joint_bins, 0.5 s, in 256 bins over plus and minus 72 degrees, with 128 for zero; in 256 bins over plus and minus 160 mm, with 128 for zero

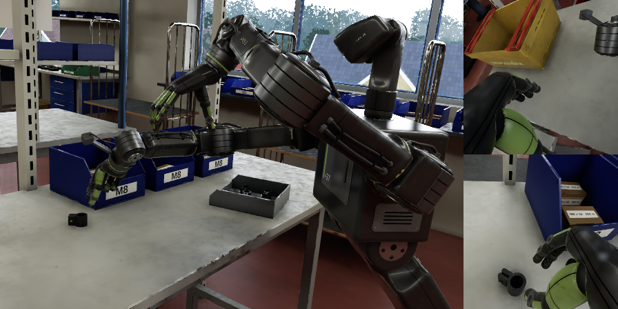R joints 75 27 -72 65 30 -93 123, 680 -277 78, 39 6 -92, 15 -99 0, 36, tips 15 21 124, 23 72 125, 7 72 125, -10 40 66, -22 39 59. L joints 119 15 -80 96 83 -99 79, 453 -12 345, 0 0 -100, -100 0 0, 96, tips 15 12 123, 21 -106 124, 4 -106 125, -13 -107 122, -28 -104 102. Torso joints 403. Camera 506 919 528, -16 -95 -25, -99 15 8

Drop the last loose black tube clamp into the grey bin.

127 127 128 127 127 128 129 96 128 128 128 128 128 128 128 128 128 128 128 128 128 128 128 128 128 128 128 128 128 128 255 128 128 128 128 128 128 128 128 128 128 128 128 128 128 128 128
